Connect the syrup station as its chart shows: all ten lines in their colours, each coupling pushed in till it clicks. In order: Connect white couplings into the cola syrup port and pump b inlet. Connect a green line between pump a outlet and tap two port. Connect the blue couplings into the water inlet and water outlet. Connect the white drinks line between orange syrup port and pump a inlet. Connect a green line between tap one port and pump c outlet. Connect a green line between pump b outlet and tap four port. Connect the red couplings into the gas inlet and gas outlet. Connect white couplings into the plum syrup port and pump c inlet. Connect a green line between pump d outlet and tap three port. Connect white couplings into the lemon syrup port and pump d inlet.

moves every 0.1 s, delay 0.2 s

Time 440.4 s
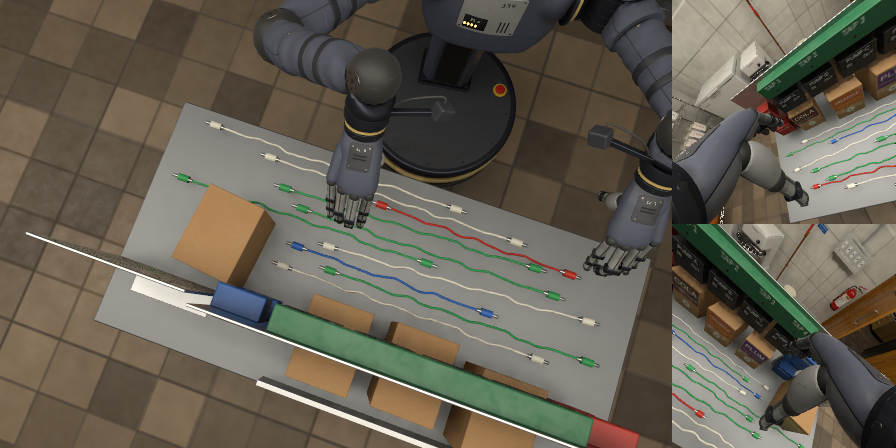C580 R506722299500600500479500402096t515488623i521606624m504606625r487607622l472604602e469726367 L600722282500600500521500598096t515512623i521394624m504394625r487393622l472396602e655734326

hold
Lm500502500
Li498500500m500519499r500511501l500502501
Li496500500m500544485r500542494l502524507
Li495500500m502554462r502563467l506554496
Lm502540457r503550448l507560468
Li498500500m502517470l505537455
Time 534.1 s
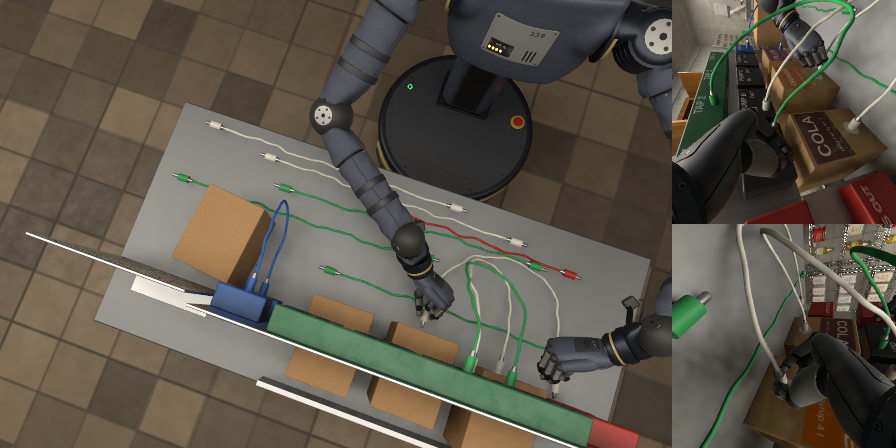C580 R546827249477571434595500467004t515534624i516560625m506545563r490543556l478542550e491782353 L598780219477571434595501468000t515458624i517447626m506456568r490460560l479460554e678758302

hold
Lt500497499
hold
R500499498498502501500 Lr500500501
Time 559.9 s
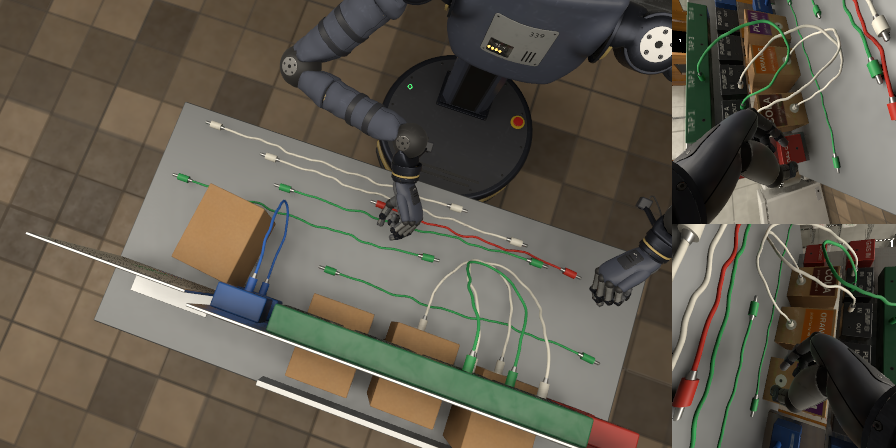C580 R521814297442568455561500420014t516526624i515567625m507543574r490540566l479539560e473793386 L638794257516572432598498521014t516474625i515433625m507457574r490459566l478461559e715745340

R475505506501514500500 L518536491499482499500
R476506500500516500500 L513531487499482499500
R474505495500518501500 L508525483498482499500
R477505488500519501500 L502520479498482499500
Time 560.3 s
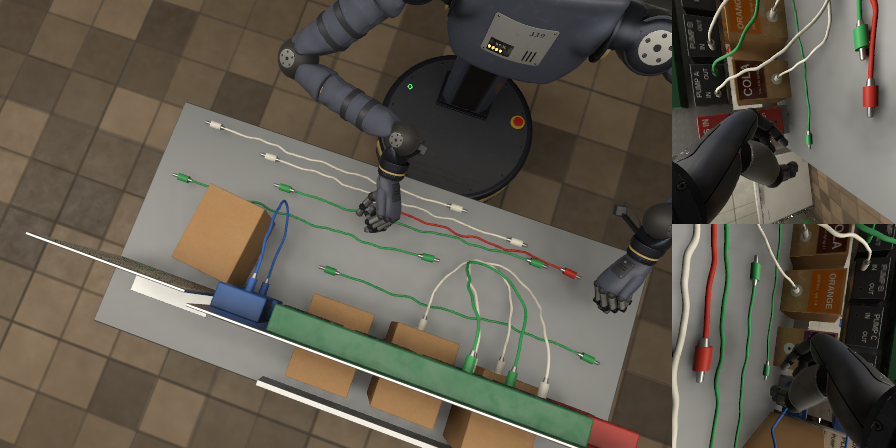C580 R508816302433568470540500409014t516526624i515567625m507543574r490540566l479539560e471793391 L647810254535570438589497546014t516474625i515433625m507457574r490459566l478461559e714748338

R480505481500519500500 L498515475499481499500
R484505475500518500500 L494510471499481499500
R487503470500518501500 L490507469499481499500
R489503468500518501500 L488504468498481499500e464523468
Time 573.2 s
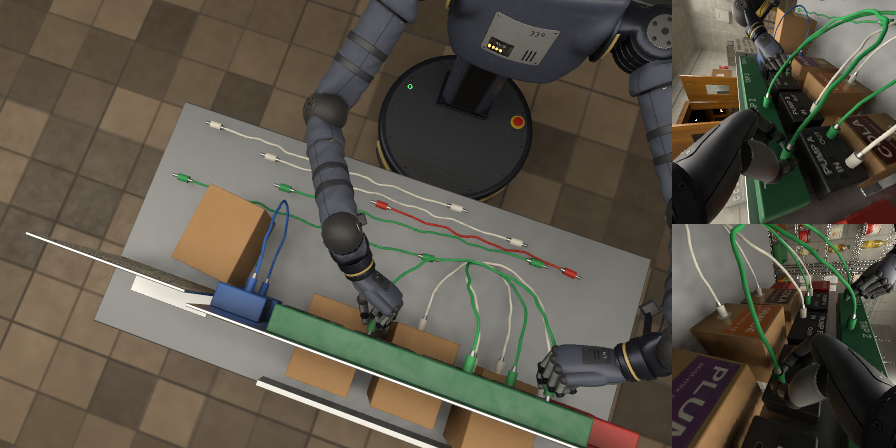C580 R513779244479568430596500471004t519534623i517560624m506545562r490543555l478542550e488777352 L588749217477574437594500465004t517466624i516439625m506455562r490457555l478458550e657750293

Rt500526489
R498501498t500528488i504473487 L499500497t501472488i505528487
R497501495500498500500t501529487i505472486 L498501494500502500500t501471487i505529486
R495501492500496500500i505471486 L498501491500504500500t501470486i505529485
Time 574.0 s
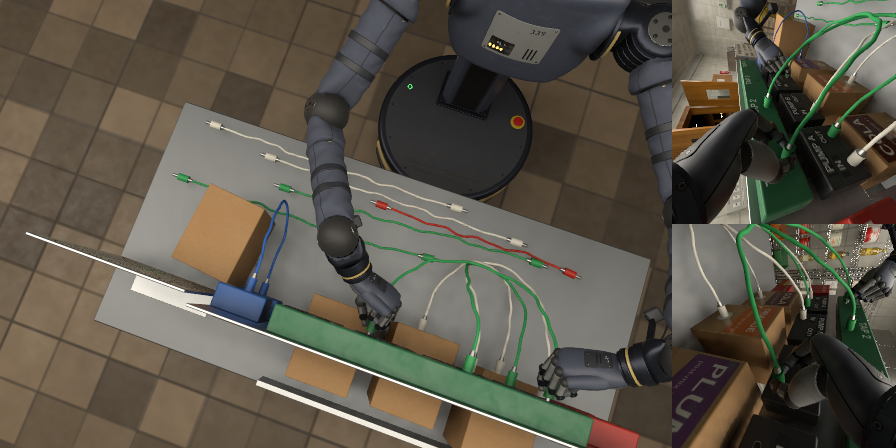C580 R512778243482568429597500476003t520534623i516560624m506545562r490543555l478542550e488775351 L588749216474575439592500460003t518465624i517439625m506455563r490457555l478458550e654748293

R495502489499501500500 L495502490500499500500
R497503489500504500500 L494503491499497500500t498472487
L495504491499497500500
R497504491t498529487 L496504492t500470486i504529486
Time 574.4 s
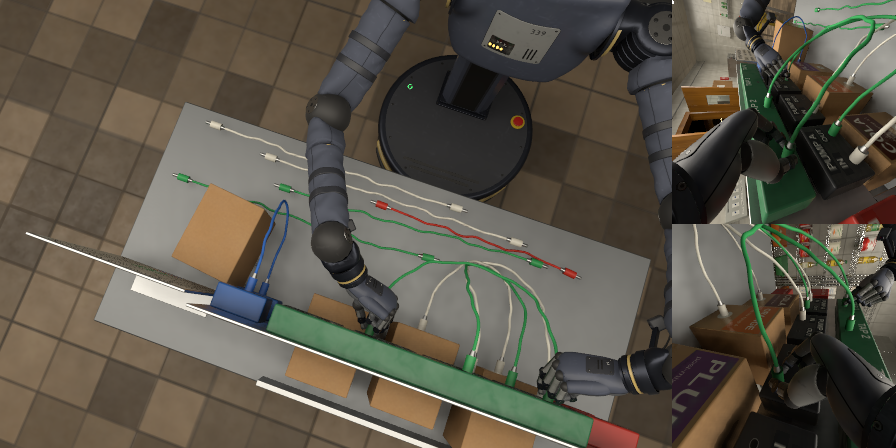C580 R512778241485568428598500479003t522534623i516560624m506545562r490543555l478542550e489774349 L588749215472575440590500457003t519465624i517439625m506455563r490457555l478458550e652746292

R499504497499504500500 L498503497500496501500
R501503502499506500500 L500502502500494501500
R501502502 L500502503
R501502501
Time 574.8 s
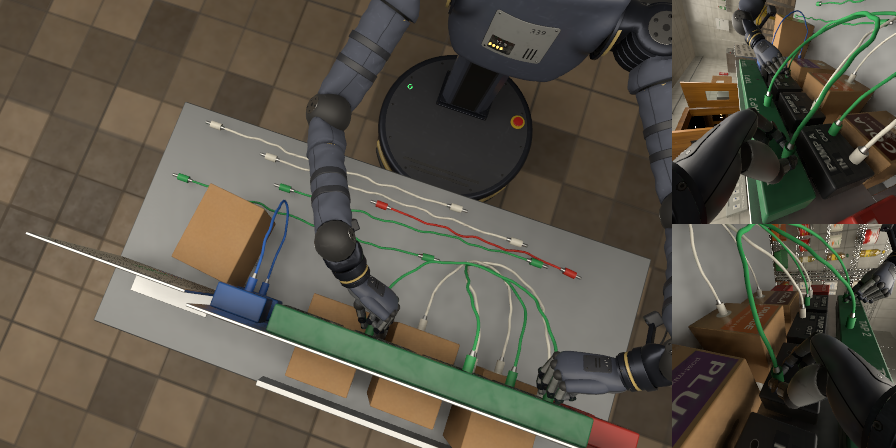C580 R512778241482568429597500475003t522534623i516559624m506545562r490543555l478542550e489775350 L588749215475574438592499461004t519466624i517440624m506455563r490457555l478458550e653747292

hold
Rt499527488i505475488
R500501500501501500500t500522491i504479491 Lt502476490i503522490
Rt500508498i501493498 Lt501492498i501508498
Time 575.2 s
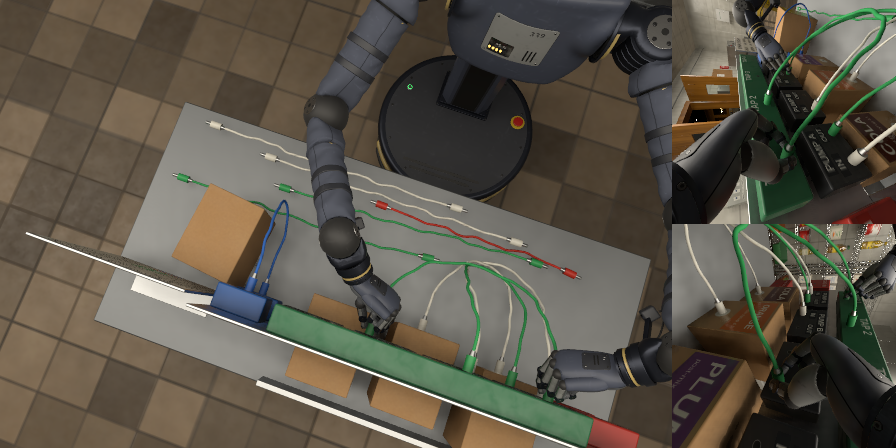C580 R512779242479568429596500472003t520534624i516559624m506545562r490543555l478542550e488776351 L588749215476574437593500464004t517466624i517440624m506455563r490457555l478458550e656749293

Rt500499500i500501500 Lt500501500i500499500
R500501501500500500500t500498500i499502500 Lt501502500i501498500
Rt500497500i500503500 Lt500502500i500497500
Rt501497500i500503500 Lt500502499i500496500
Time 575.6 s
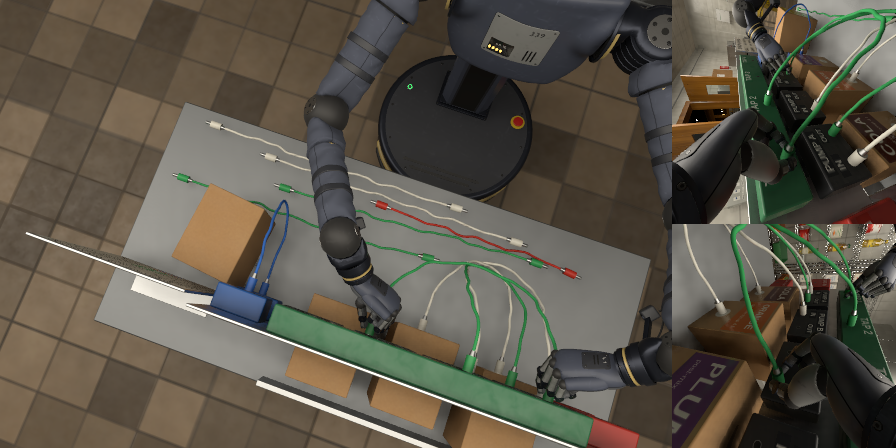C580 R512779242479568430596500471005t520533624i516560625m506545562r490543555l478542550e488776351 L588749216476574437593500464005t517467624i516439625m506455563r490457555l478458550e656749293

Lt500502499i500498500
Rt498497500m500499504r500498504l500499503 L500499500i500501500
R500499502t496498500i499502500m500499506 L501498502t500503500i499500500m500501504r500502504l501501503
R504493512t496498500r500498507l501498506 L504492512500499500500t499503501i499499501m500501506r500501503
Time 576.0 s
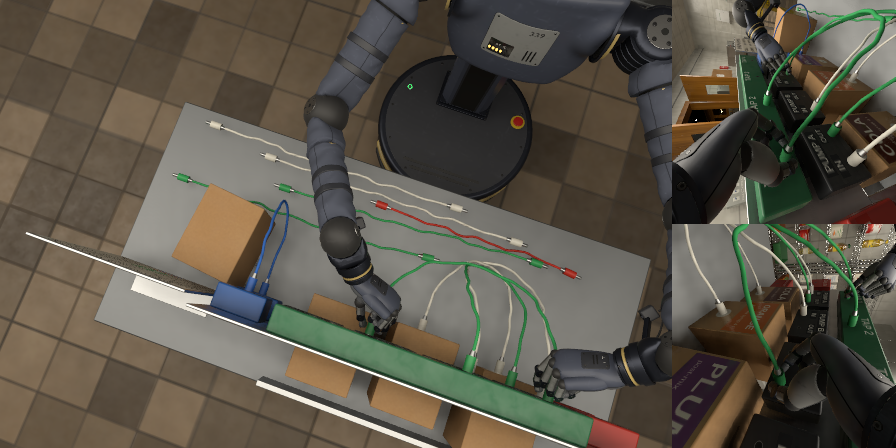C580 R512779242479568430596500471011t521529624i516564625m506545562r490543555l478542550e488776351 L588749216476574438593500464011t517470624i516435625m506455563r490457555l478458550e656749293

R508486524500501500500t497499500m500498505r500500504l501499503 L508485523i499497501m500501504r500502507l501502506e521500505
R511481534m500498504r500500504l501498503 L512480532500499500500m500500507r500501504l500501503e528497507
R512480539500501500500i500500501m500499504l501499503 L514477536500499500500t499500500e527498508
R513479542r500500502 L514478540m500500505r500500502l500500502
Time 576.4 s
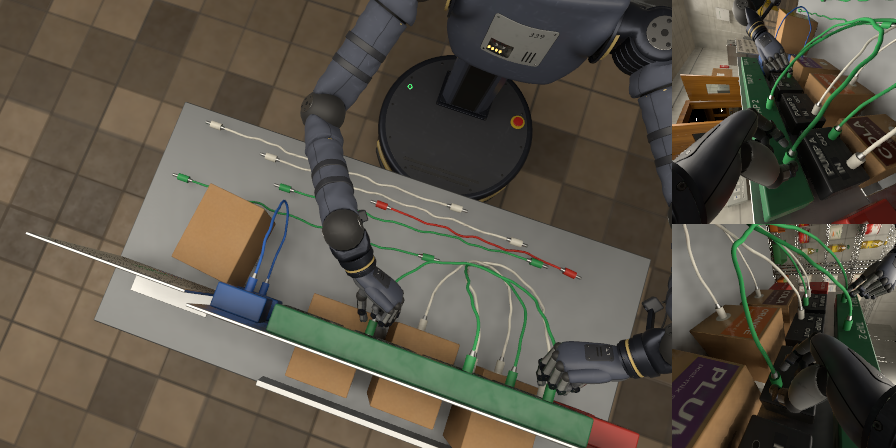C580 R514776247478568430596500470013t516527624i515567625m506543569r490541562l478540556e486777354 L589746220477574437594500465014t516474624i516434625m506456568r490459560l478460554e660749294

R514480544r500500502 L514481543
R512482545501501500500m500501502l500500501 L514485547500499500500r500500502
R507486546501502500500r500499501 L511489549500498500500i500501500r500500503l501500502
R491496544501504500500 L502503545501496500500t500495499i500506498r500500501
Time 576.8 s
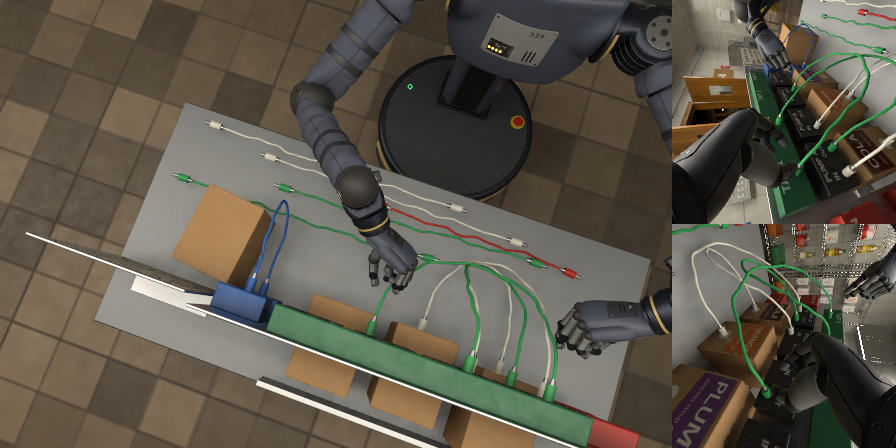C580 R519767265478568430595500469013t516526624i515567626m506542572r490541565l479539559e480779360 L595737237478574437594499466014t515474624i515433626m506457573r490459564l478460557e672749298

R475507540501506500500m500501501 L492517539501494500500t500497500i500503500r500500501
R465514537501508500500 L488522530500494500500t500495499i500505499
R462516536500509500500 L489519523500495500500t501488497i502512497m500500497r500500497l500500498
R463516536500509500500e483507553 L491517520500496500500t500499500i500501500m500500501r500500501l500501500
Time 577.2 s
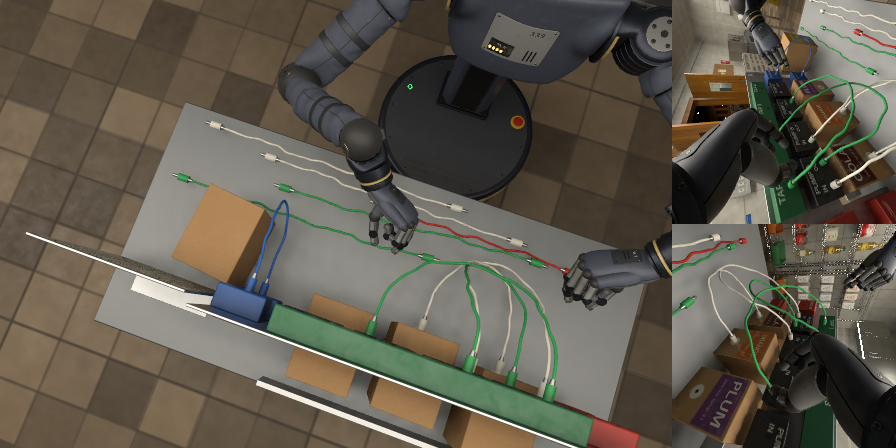C580 R516765283473568431593500464014t516526624i515567626m507543574r490540566l479539559e472781372 L597738257482574435596500472009t515471624i516437625m506457574r490459566l479461559e682751303

R464515535501508500500e486504554 L491516519500496500500t500495499i500505499m500500499r500500499l500500499
R463516535501508500500e487499557 L491517519500495500500t499504502i498495502m500500502r500500502l500500501
R462516535500509500500 L491517520500495500500t500499500i500502500m500499500r501500500
R463516535500509500500 L491517520499495500500t500503501i500497501m500500501r500500501
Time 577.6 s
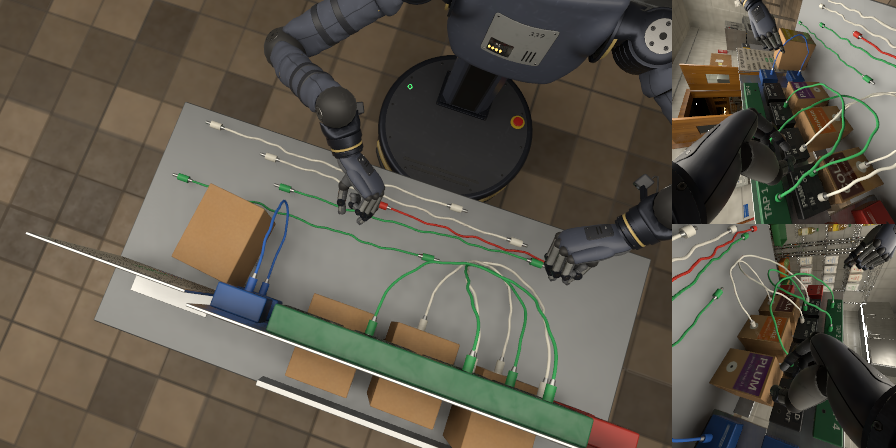C580 R500772299465568435588500452014t516526624i515567626m507543574r490540566l479539559e464784395 L593746266486574434598499479001t516465623i516442624m506457573r490460565l478461559e684754305

R463515535500509501500e498488560 L490517520499495500500t501496499i501505499r500500499
R464516534501509501500e505495556 L487523525500494499500t500500501i500499501m500500501r500500501
R463517533501509500500e514506548 L484529528500493499500t500495499i500504499m500500499r500500499
R461518531500509500500e522517540 L479534527499491500500t499501501i499499501m500500501r500500501
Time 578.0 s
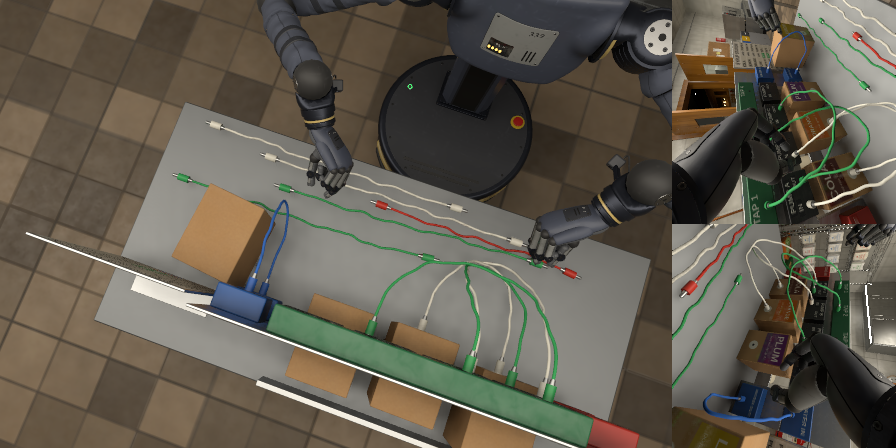C580 R484778315457567440581500441014t516526624i515567626m507543574r490540566l479539559e461780422 L589754274492573432599499487002t515466623i516442625m506457574r490460566l478461559e684757305

R459519530500509500500e526522533 L475536524499490500500t500496499i500505499m500500499r500500499
R458521528501510500500 L473538521499490500500t501488496i502512495m500500497r500500498l501500498
R458522526501511500500 L472541519499490500500t500499500i500501500m500500501r500500501l501500500
R457522523501511501500 L474543520499490500500t501496499i501504499m500500499r500500499l500500499
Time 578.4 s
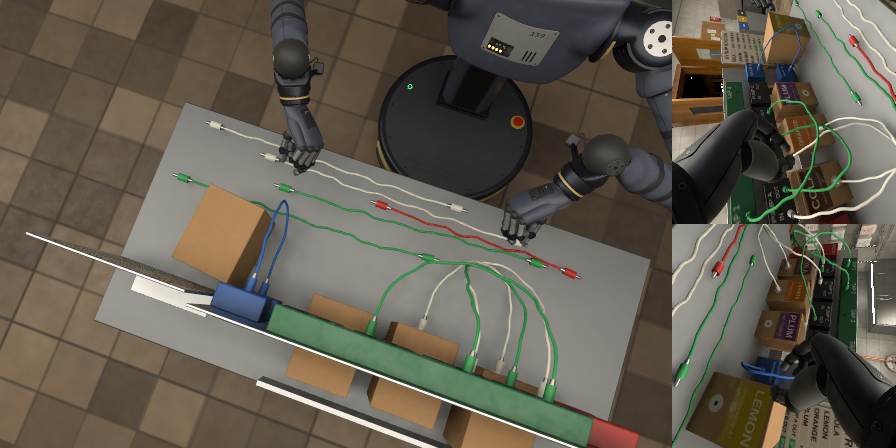C580 R469785327451567445574499433014t516526624i515567626m507543574r490540566l479539559e469786440 L582766284499572431600499498000t515464624i516443625m506457574r490460566l478461559e675763302

R457522520501511501500 L478544521499490499500t499503502i499496502m500500502r500500502l500500502
R456523517501511500500 L483540518499491499500t501496499i501504499m500499500r499500500l500500501
R455524516500511500500 L486535514499492500500t499502501i499497501m500500501r500500501
R455524515500511500500 L488530510499493500500t500502501m500500501e480517506
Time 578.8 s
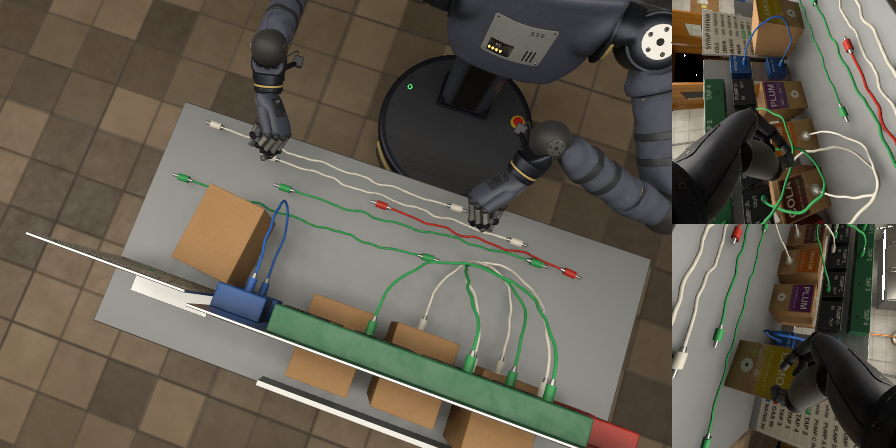C580 R448795339442567455562500421014t516526624i515567626m507543574r490540566l479539559e478792448 L570786294512572431599498515000t515460623i517447624m506457573r490460565l479461559e657776300

R456524515500511500500 L488526508499494500500
R456524515500511501500 L487524506500495500500
R455524514500511501500 L486525504500494500500
R456523510500513500500 L483530502499491500500
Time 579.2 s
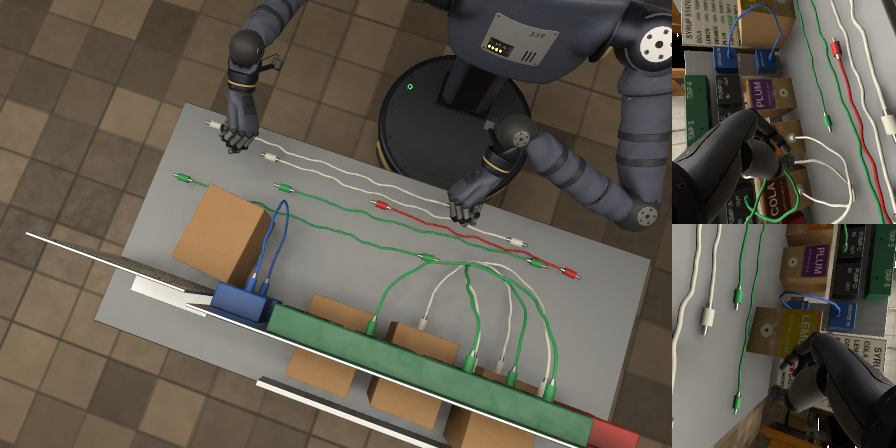C580 R429805346436568464548500412014t516526624i515567626m507543574r490540566l479539559e481794449 L565799299519571432597498525000t515462624i516445625m506456574r490460566l479461559e648785303

R459521505500515500500 L480534500499489500500
R468517497500517501500e498511478 L481529494499487499500
R477512488500518501500e500516471 L484521489499486499500
R484508481500519501500e501518464 L487514485498485500500
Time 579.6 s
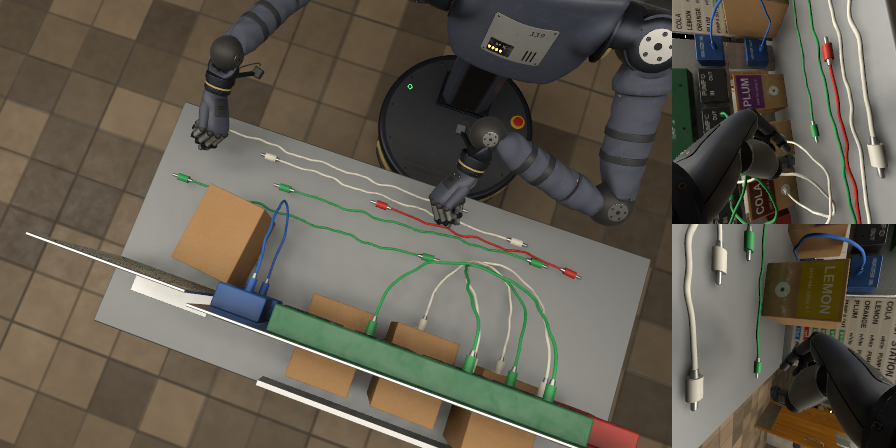C580 R409815351430568477531500405014t516526624i515567626m507543574r490540566l479539559e481796445 L558812300528570434593498538000t515463625i516444625m506456574r490460566l479461559e638792308

R488505478500519501500e503518459 L490509482498485500500
R491503476500519500500 L491506481499486500500
R493503475500519500500 L491505480499486500500
R494502474500518501500 L492504480498486500500
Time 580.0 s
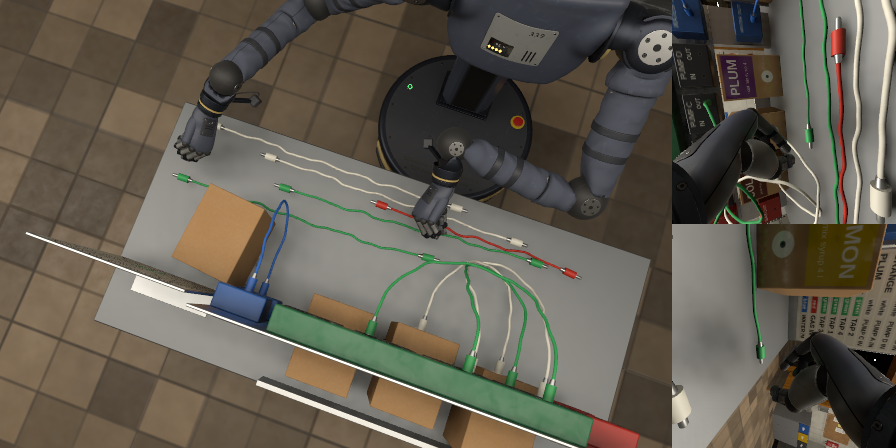C580 R401820345426567497504500400014t516526624i515567626m507543574r490540566l479539559e481803431 L552819294543568441582498557000t515463625i516444625m506456574r490460566l479461559e627795311

R494502475499517501500 L493503481498487500500
R495501480499515501500 L494502485499490500500
R497500485500511501500 L495501489499492500500
R499499491500506500500 L498501494
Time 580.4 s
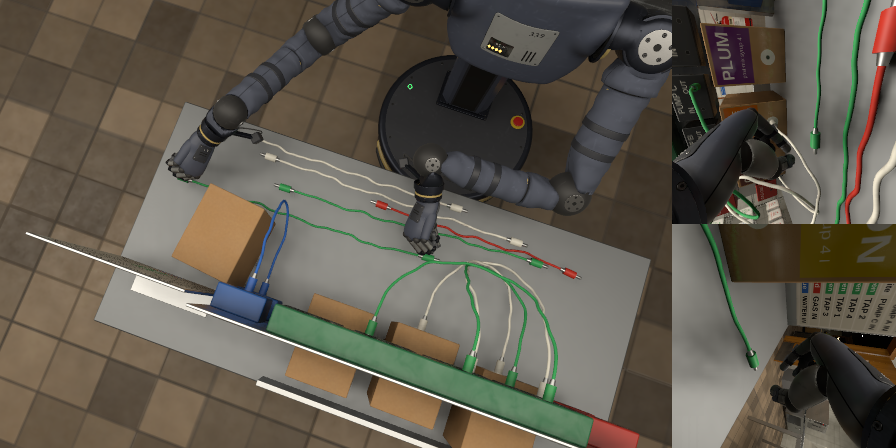C580 R397822336428567517478500403014t516526624i515567626m507543574r490540566l479539559e483808411 L549821286554567450568499573000t515463625i516444625m506456574r490460566l479461559e618795313

L500500498
hold
hold
Lt500504500i500496500
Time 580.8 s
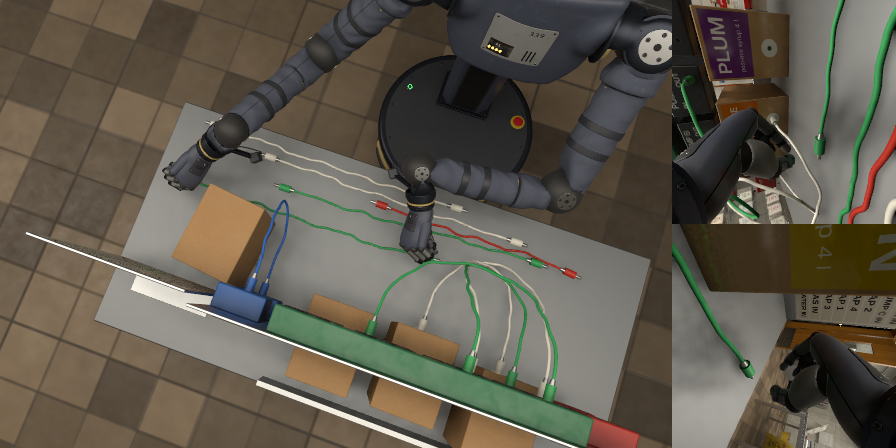C580 R396822332430567524467500406014t516526624i515567626m507543574r490540566l479539559e485808402 L548821283558567454563500578000t515463625i516444625m506456574r490460566l479461559e615794314

Lt500506500i499493500
hold
L500500500
hold
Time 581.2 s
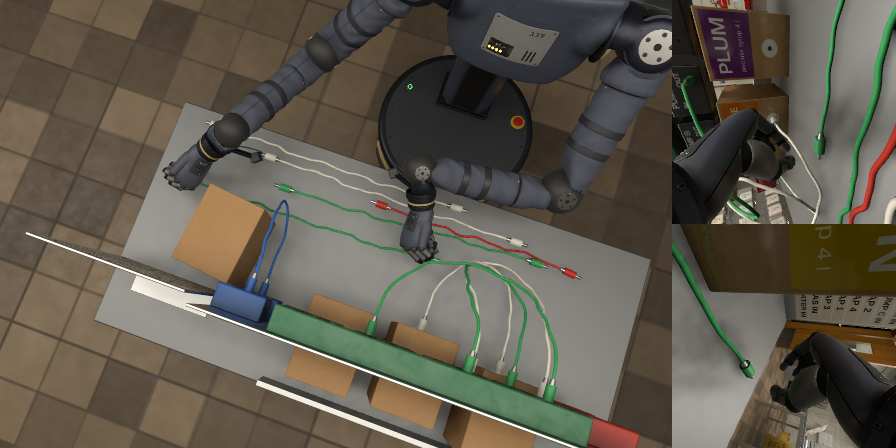C580 R396822332430567524467500405014t516526624i515567626m507543574r490540566l479539559e485808402 L548821283558567453563500578002t515466625i516441625m506456575r490460566l479461559e615794314

hold
R500501500 L500501500500499500500t500502500i500498500
R500504500 L500505500500495500500e494499501
R501509500 L499509499500490500500t500504500i500497500e488499504
R502513500500500501500 L499513498500486500500e483497506
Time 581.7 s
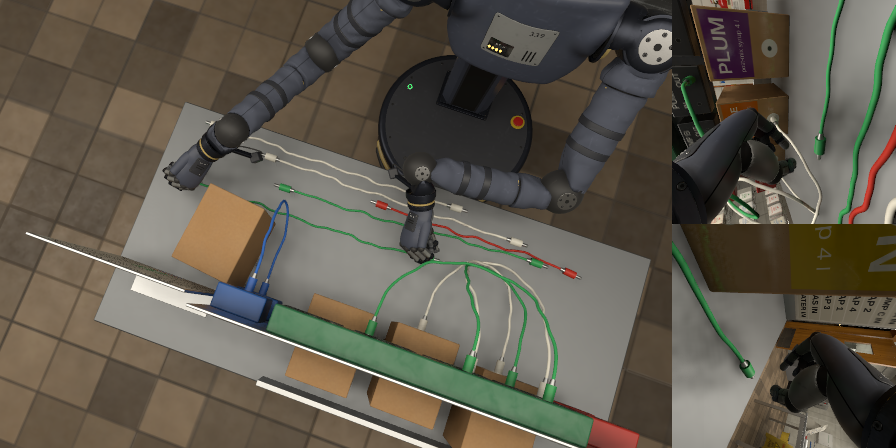C580 R396822332430567524468500405014t516526624i515567626m507543574r490540566l479539559e485808402 L548822283558567454562500578007t515469625i515438625m506456575r490460566l479461559e615794314

R502515500 L499516498500485500500t500503500i499497500e481495506
R501518500 L499519499500487500500t500502500e483494504
R501520500 L499520500500490500500i500498500e487495503
R501521500 L500520499e492496501
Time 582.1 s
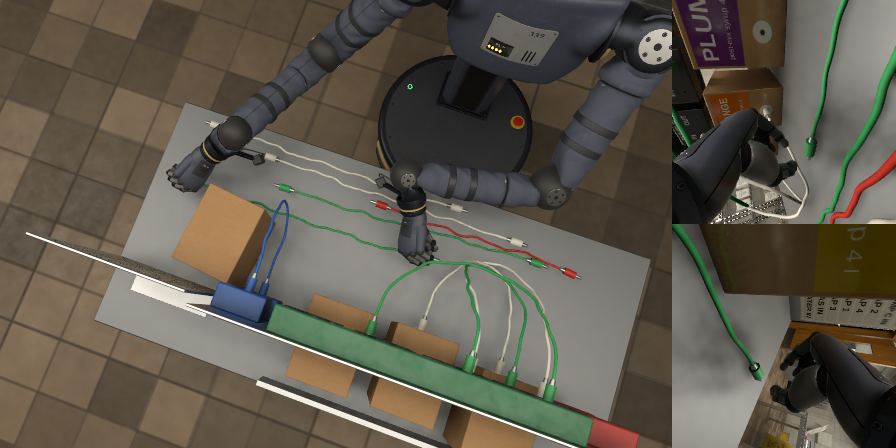C580 R397827332430567524467500405014t516526624i515567626m507543574r490540566l479539559e487810403 L548827283566567465547500588012t515472625i515435625m506456575r490460566l479461559e608793316

R500518500 L500518500e497496499
R500510500 L500511500500500501500e499497499
L500503500
hold
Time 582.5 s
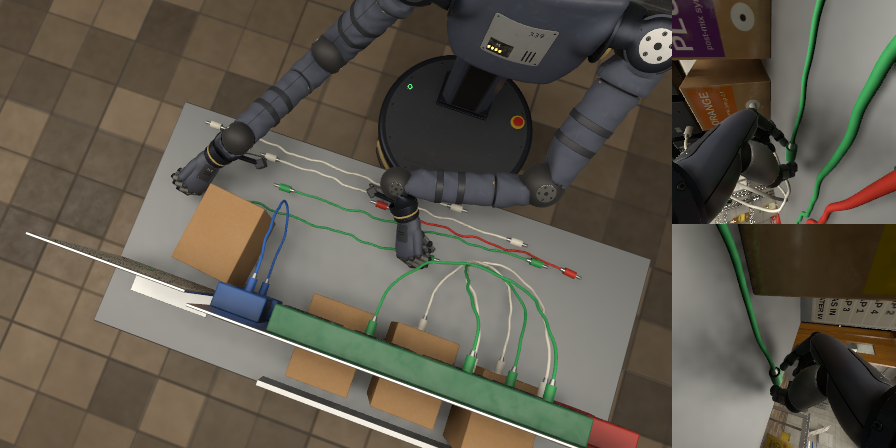C580 R397835332429567524467500405014t516526624i515567626m507543574r490540566l479539559e489811403 L548836283569567471539500592014t515474624i515433625m506456575r490460566l479461559e604791317

hold
R500500500t499503501i500495500 Lt501495500i500503500
Li500504500
Rt499504500 Li500505500
Rt500504499i501495499 Lt501494499i501506499
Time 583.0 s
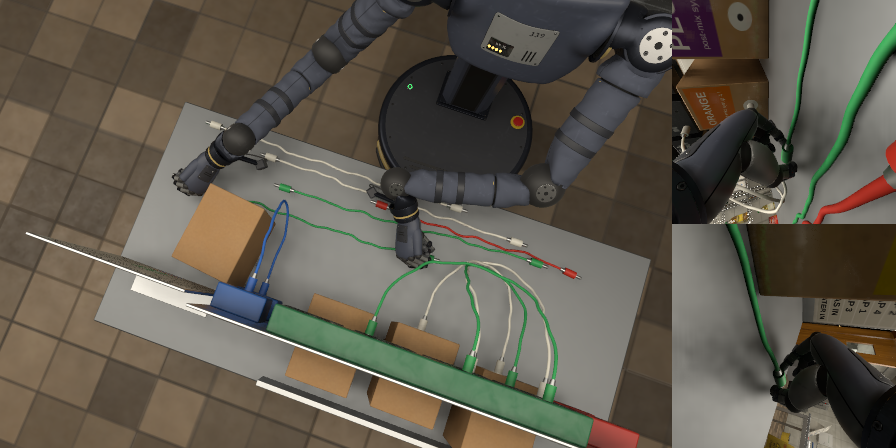C580 R397836332429567524468500405013t515527624i515566626m507543574r490540566l479539559e489811403 L548836283568567471539500592013t514473625i515433625m506456575r490460566l479461559e604790317

Rt500502500i500499500 Lt502483495i503516495m500500497r500500498l500500498
Lt502481494i503517494r500500497l501500497
Rt500502500 Lt501488496i502512496m500500497
R500501500i500500499 L500502500t501490497i501511497m500500497r500500497l501499497
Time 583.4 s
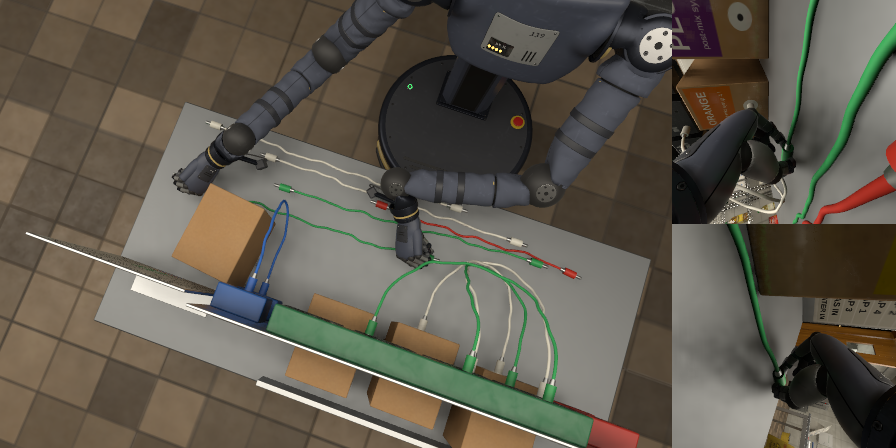C580 R397836332429567524468500405007t515531624i515562626m507543574r490540566l479539559e489811403 L548836283568567471539500592005t515467624i516438625m506456574r490460565l479461559e604790317

R500502500i501494500 L500503500t501488496i502514495m500500497r500500497
Rt501507498i501492498 Lt503478492i504522491m500500497r500500497l500500498
Rt502518494i503482493m500500497r500500498l500501498 Lt504474489i505526488m500500497r500500497l500500498
Rt503528489i505473487r500500497l501500497 Lt504473489i505527488m500500497l500500498
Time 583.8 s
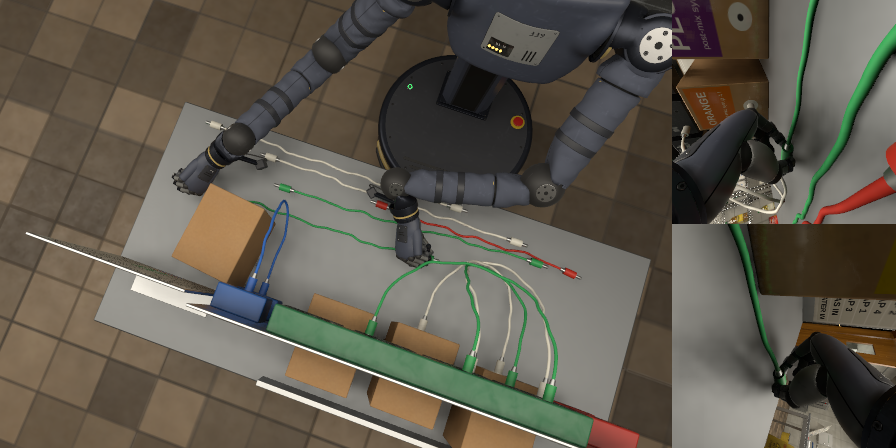C580 R397836332429567524468500405006t515531625i515562626m507544574r490540566l479539559e489811403 L548836283568567471539501592004t515466624i515438625m507456570r490460561l479460555e604790317

Rt504530487i506472486m500500497r500500497l501500497 Lm500500497r500499497l500499498
Ri505472487m500500497r500500497l501501497 Lm500500497l500499498
Rm500500497r500500497l501501498 Lm500500497
R500501499m500500497r500500497l500500498 Lm500499498r499499499l500499499
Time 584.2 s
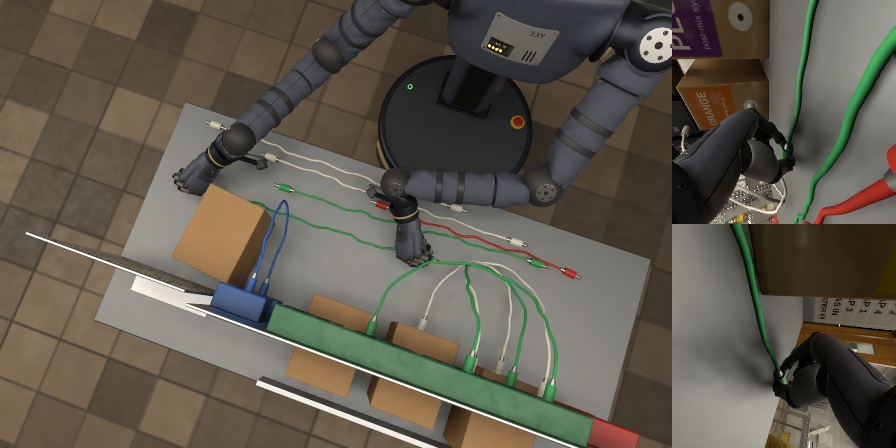C580 R397837332429567524468500405003t514533624i516559625m507544571r490540563l479539557e489811403 L548836283568567471539501592003t515465624i516439625m507456566r491460558l479460553e604790317

Rt504528488m500500497r500500497l500500498
hold
Rm500500497r500501497l500501498 Lr500498499
R501501500 L500502501501501500500
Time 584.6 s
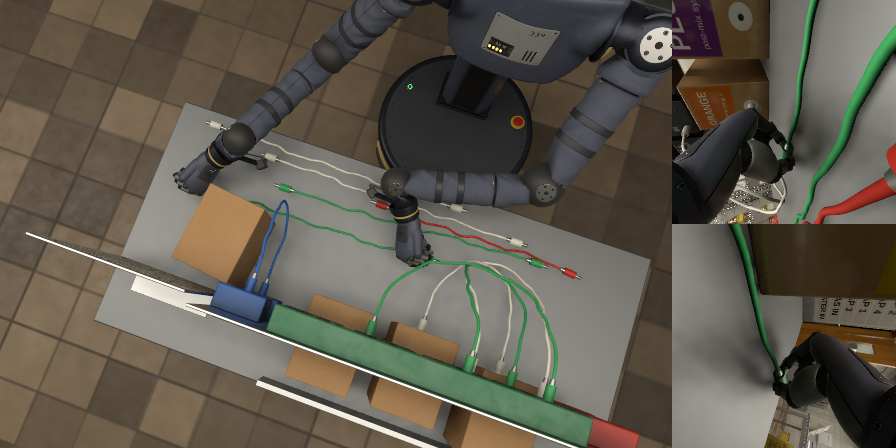C580 R397836332429566524467499405003t515534624i517560625m507544568r490540560l479540554e489811403 L548836283568567471539501592003t515465624i516439625m507455563r490458556l478458551e604790317

R501495502m500500497 L501496503501506500500
R501487504 L502488506501511500500
R502479505t505528488m500501498r499501499l500501499 L504480507501515500500t504476490i504524490
R503476507 L504476509501518500500t503484494i502516494m500500499
R503475509 L505475510501519500500t502487496i502513496
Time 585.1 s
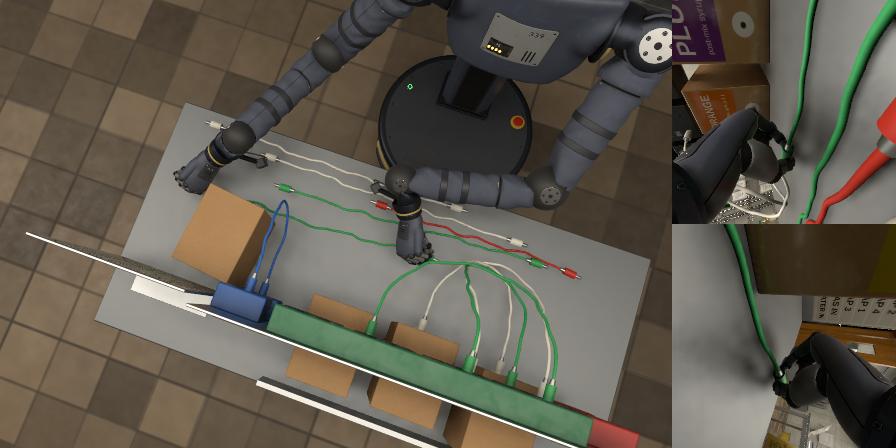C580 R397834333429567524468500405003t515534624i517560626m507544564r490541557l479541552e489811404 L548834284566567466546500589004t515466624i516439625m507455563r490457556l478458551e607790315

R504474513r500502499 L506474511501518500500t502484494i503516494
R509471521500499500500 L508470517501516500500t502481493i503519493
R517468527500497500500 L511466522501514500500t502478491i504522491e517487486
R526468521500492499500 L513462520501514500500t502481493i504519493e518483485
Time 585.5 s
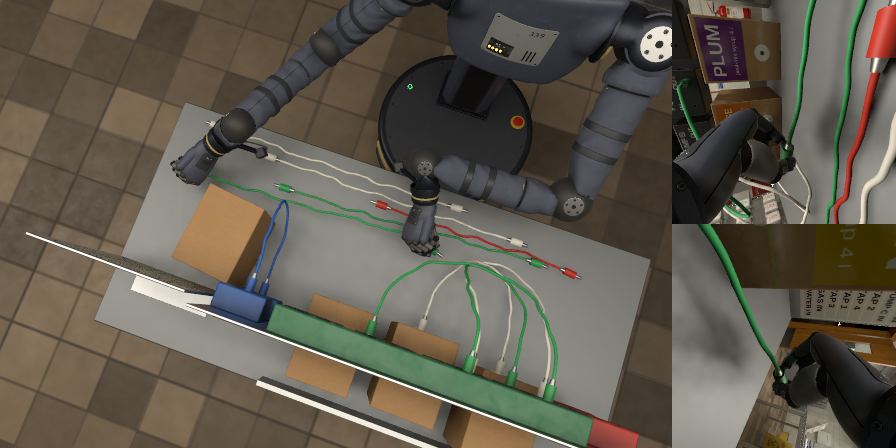C580 R399824337429567524468500405004t515534624i517560626m507545563r490542556l478542551e487811408 L550824287554568450569499573004t515466624i515439625m507455562r490457556l478458551e618787308

R533469509501488499500e500498522 L514462513501515500500t502479492i504522491e520482486
R538469499501485499500 L510472507501512500500t502476490i504525489m500500501
R541467494501483499500 L506484503500507500500t503473488i504527487
R542466493501483499500 L504489501500505500500t503476491i504524490
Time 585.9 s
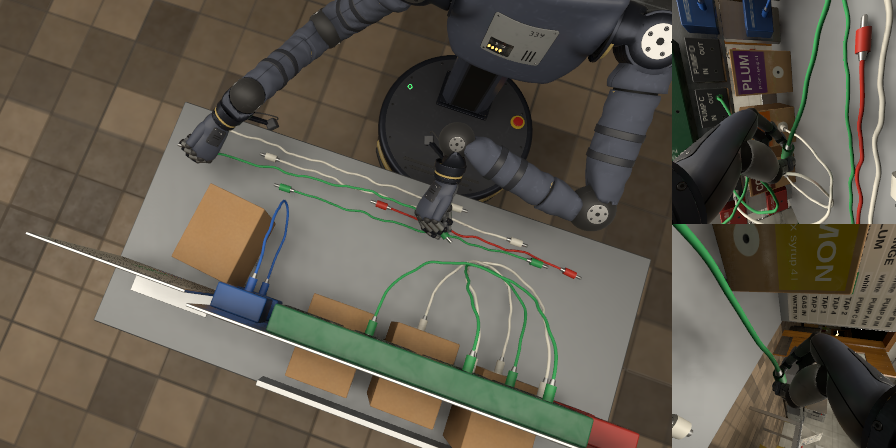C580 R409810344427567516478500402004t515534624i517560626m507545563r490543556l478542551e487810419 L554808295541569440583499555004t515466624i517439625m507455562r490457556l478458551e626781302

R543467493500482499500 L503489501501504500500t502485495i503516494m500499500
R543467493500482499500 L504490501501504500500t501489497i500512496
R543465493500482499500 L504490501500505500500t503489497
R542465493501482498500e485488494 L504489501500505500500t504488496
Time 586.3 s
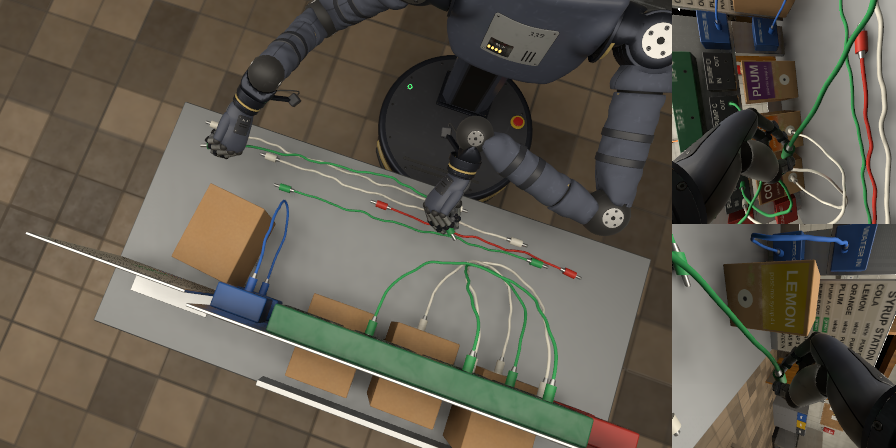C580 R427796341426567498504501400004t515534624i517560626m507545563r490543556l478542551e484807425 L556802296535569437588499547003t514465624i520439625m507455563r490457556l478458551e630778300

R542466492501482498500e483487490 L504487502500506500500
R541466491500482499500e481485488 L507478502501511500500
R541467490500482499500t506528488e479482485 L511467501501516501500
R540466488500482498500e478478480 L512462499501518501500t502486495i502513496
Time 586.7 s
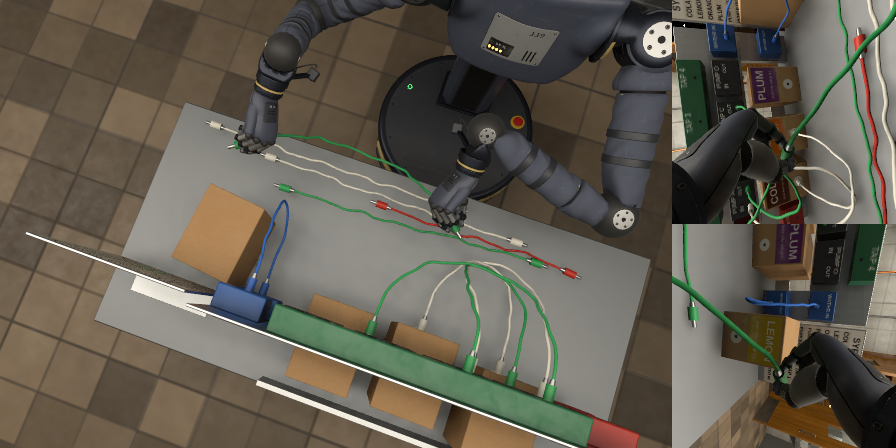C580 R446781337430568479530501405004t515534624i517560626m507545563r490543556l478542551e478802424 L558797297530569434592499540005t515467624i516439625m507454562r490457556l478458551e634775298

R539465485500482498500e477475475 L511463496501518500500m500501500
R538465482500482499500e477472471 L508465492501517500500t502483494i503516494
R536466479500482499500e480471467 L506468488501516500500t502480493i503519493
R535466476500482498500e483470463 L505470484501516501500t503478491i504521491
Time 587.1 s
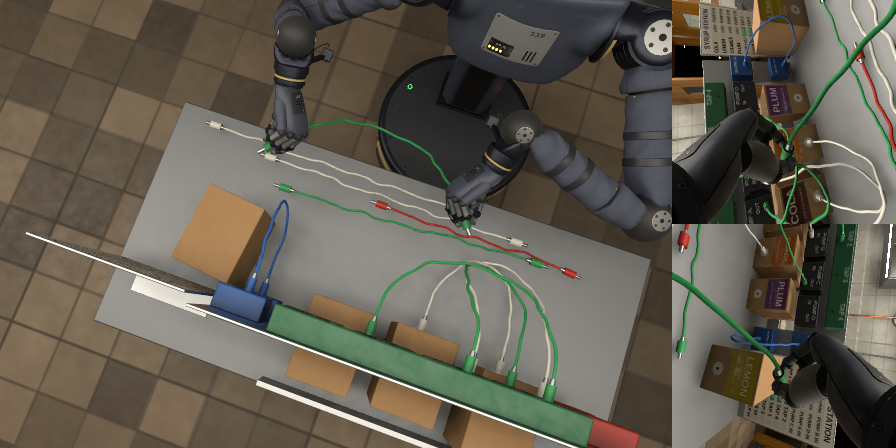C580 R463767332439569462554501416004t516533624i517560626m507545563r490543556l478542551e468793416 L561782296512570430599499516005t516466624i515439625m507455562r490457556l478458551e647766295

R534467473500482498500e488470459 L505472483501515501500t503475490i505524490
R533467471500483499500e494473453 L503479486501510500500t503472488i505526488
R532467470500483499500e500475450 L501487489500506500500
R531467469500483498500e505476449 L500492492500505501500t502476490i504523490
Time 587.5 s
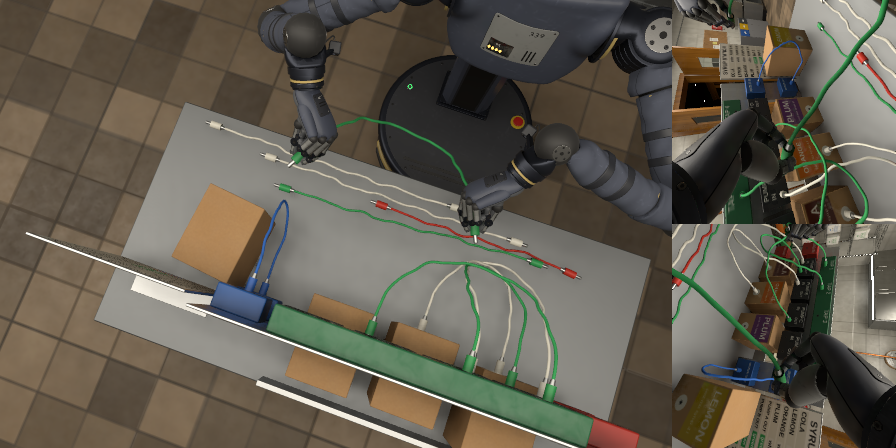C580 R479753321451570448574501432004t516533624i517560626m507545563r490543556l478542551e461780401 L563769290495571430600499492004t516466624i515439625m507455562r490457556l478458551e660758295

R530468469500483498500e510477450 L500492491501505501500t502484495i503515495
R527472466500484499500 L499487478501509500500t502489497i498512496
R521478462499486499500 L497481463500513500500t506490497i493512495
R509489458499490499500 L493489455500512501500t507487496
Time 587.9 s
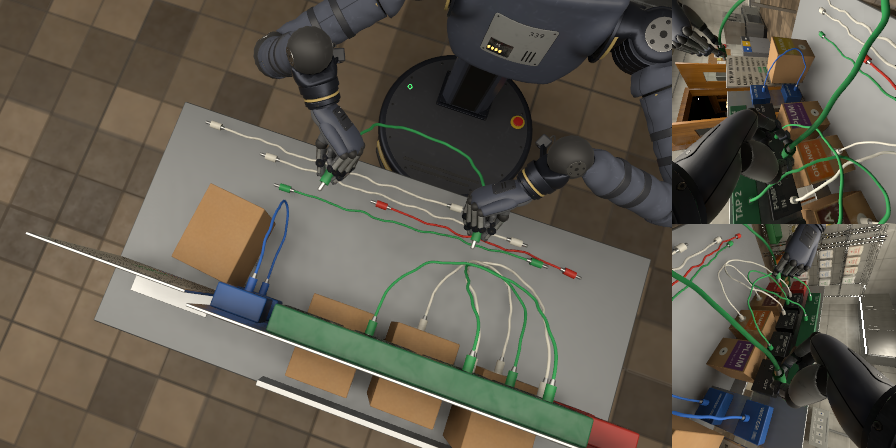C580 R493739308467571438588500453004t516533624i517560626m507545563r490543556l478542551e463770379 L563764286488571431599500483001t512464623i525441625m507455562r490457556l478458551e664756296

R498500455499494500500 L489502453501507501500t505483494i501516494
R490508456 L486513455500503500500t503479492i502518493
R486511458 L485519457t503477491i504520492
R486512460 L485521459t502474489i504523490
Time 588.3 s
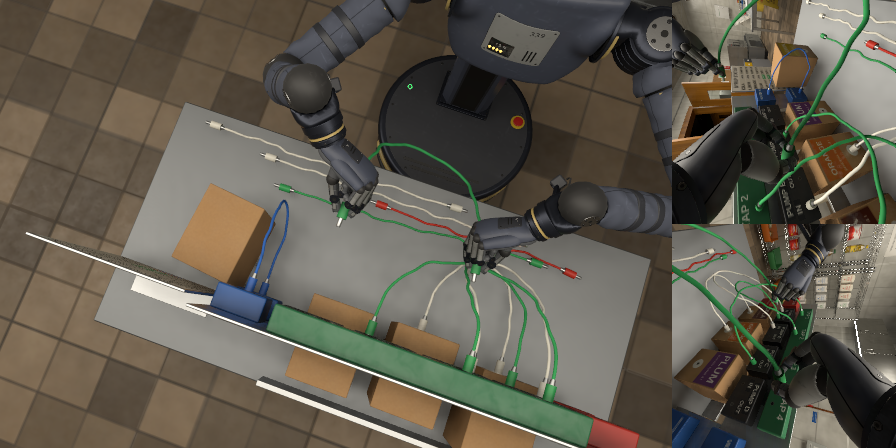C580 R498734290477571434594500467004t517533624i517560626m507545563r490543556l478542551e469764365 L560760269478572434595500468005t517467624i516440625m507455562r490457556l478458551e665754296

R486513462 L486521461t502471488i505526488
R487515465 L488521465e483504497
R489516470 L490520471500500500500t504474489
R491516476 L492517477t507473488i503527487
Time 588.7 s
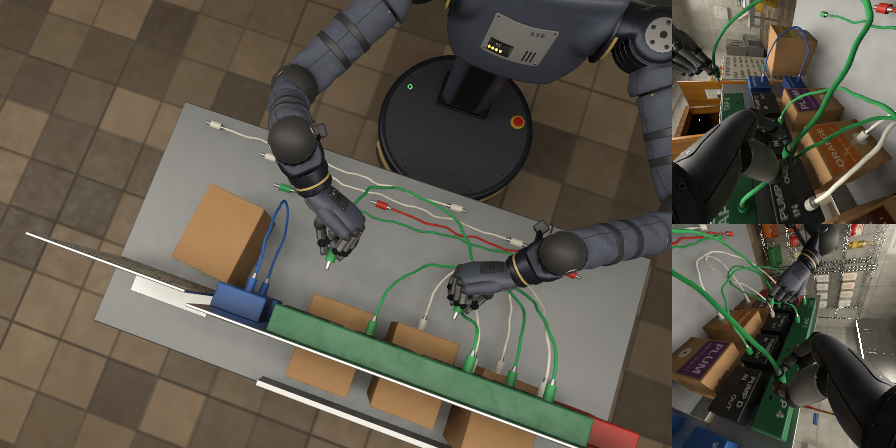C580 R493739272478571433595500468004t517533624i517560626m507545563r490543556l478542551e473762359 L553769250477572434595500468002t514464623i523440625m507455562r490457556l478458551e657758294

R492516481 L494517482t506479492i503521492
R494515484 L495515484t505488496i502513496m500499500
R495513487500500500500 L495513487
R497508492 L497508492
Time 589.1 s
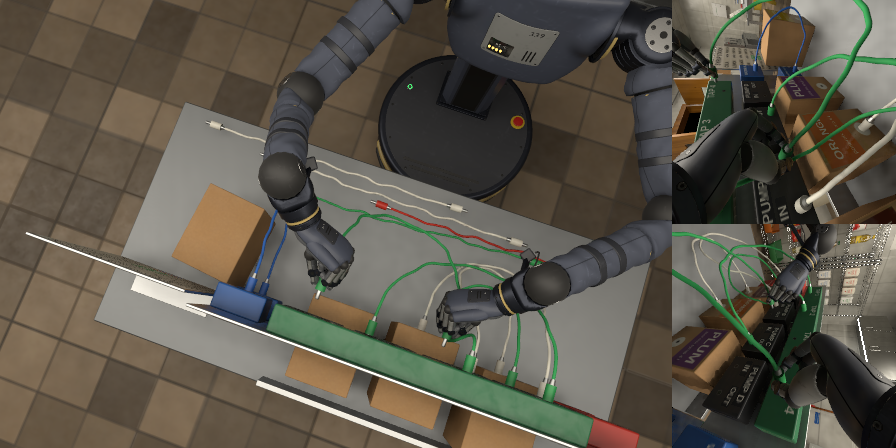C580 R489746261477571433595500468004t517533624i517560626m507545563r490543556l478542551e476762356 L550777240477572434595500468003t511465623i516439625m507455562r490457556l478458551e651760294

hold
hold
L501500500
hold
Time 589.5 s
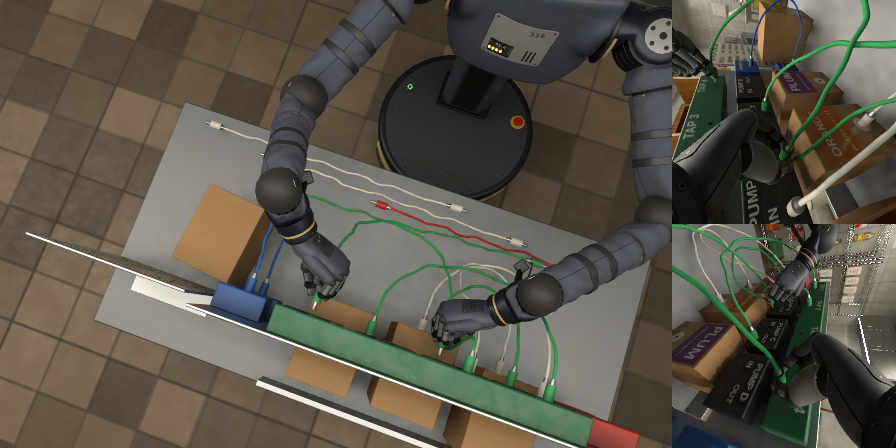C580 R487750257478571433595500468004t517533624i517560626m507545563r490543556l478542551e477763354 L548780236477572434595500468004t513466623i516439625m507454562r490457556l478458551e649761294

hold
hold
hold
hold
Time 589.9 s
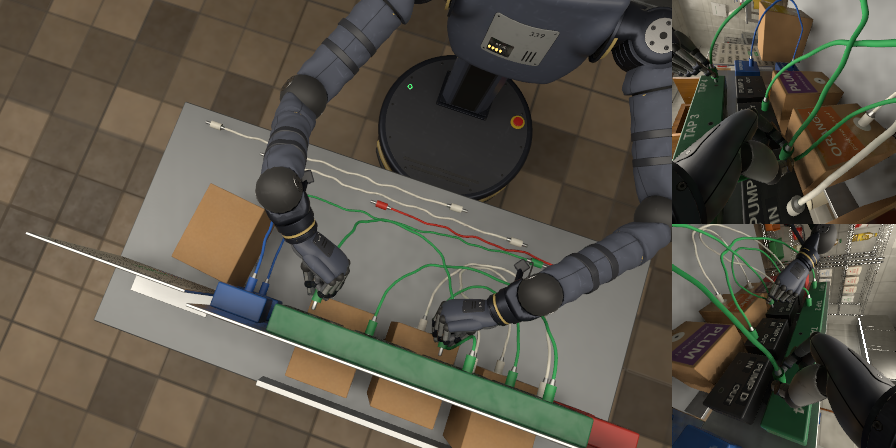C580 R487750257477571433595500468004t517533624i517560626m507545563r490543556l478542551e477763355 L548780236477572434595500468004t513466624i516439625m507454562r490457556l478458551e649761294

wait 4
R500500498498499501500 L499498498502501500500
R500499495496498502500 L498497497504501499500
R499499494497498501500 L497497496
R499500495 L498499496
R498500495 L498500495
